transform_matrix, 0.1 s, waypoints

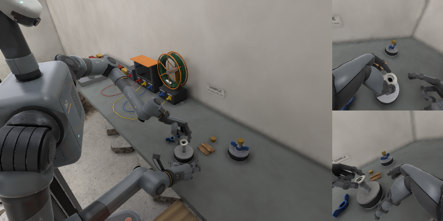R 485 -59 911, 29 78 -55, 94 -35 0, 96, tips 17 -13 121, 29 106 123, 6 107 124, -13 40 66. L 521 36 953, -2 -71 -71, -99 -11 13, 21, tips 17 -20 124, 26 -71 125, 6 -44 69, -13 -41 61. Base. Camera 286 -588 1595, 21 80 -57, 96 -29 -6
right matrix: 0.199 0.936 0.291 0.485 0.518 -0.353 0.780 -0.059 0.832 -0.004 -0.554 0.911; gripper: 0.096; thumb: 0.017 -0.013 0.121; index: 0.029 0.106 0.123; middle: 0.006 0.107 0.124; ring: -0.013 0.040 0.066
left matrix: 0.170 -0.985 -0.018 0.521 -0.699 -0.108 -0.707 0.036 0.695 0.133 -0.707 0.953; gripper: 0.021; thumb: 0.017 -0.020 0.124; index: 0.026 -0.071 0.125; middle: 0.006 -0.044 0.069; ring: -0.013 -0.041 0.061
base: 0.000 0.000 0.000

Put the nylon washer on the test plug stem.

right matrix: 0.201 0.935 0.291 0.485 0.521 -0.354 0.777 -0.058 0.830 -0.004 -0.558 0.910; thumb: 0.017 -0.013 0.122; middle: 0.006 0.107 0.125
left matrix: 0.169 -0.986 -0.017 0.521 -0.698 -0.107 -0.708 0.038 0.696 0.131 -0.706 0.941; gripper: 0.007; thumb: 0.018 -0.024 0.123; index: 0.026 -0.066 0.124; ring: -0.013 -0.040 0.063
